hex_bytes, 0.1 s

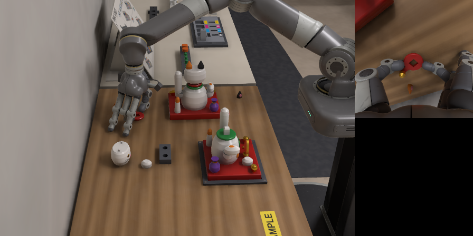R -146 897 1398, -1 100 -1, -47 -2 -88, 41, tips 0 -34 158, 30 113 166, 0 30 160, -30 113 167. Base. Camera 904, 0 54 84, 100 0 0

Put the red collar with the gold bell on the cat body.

8028027C0800800800D378008008008007F180C800800800800800800800800800
